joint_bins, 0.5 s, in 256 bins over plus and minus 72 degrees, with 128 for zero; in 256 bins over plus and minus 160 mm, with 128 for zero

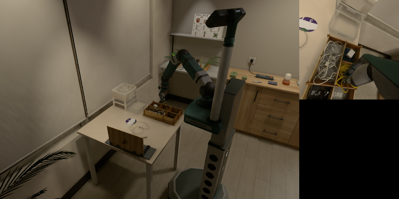R joints 25 56 92 28 -3, 523 -201 145, -50 20 -84, 78 -32 -54, 0, tips 15 41 125, 23 47 125, 8 48 126. Torso joints 757. Base. Camera -329 1239 1151, 50 -70 -51, -82 -58 0

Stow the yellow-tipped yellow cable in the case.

136 126 131 130 212 0 128 128 128 128 128 128 128 128 128 128 128 128 128
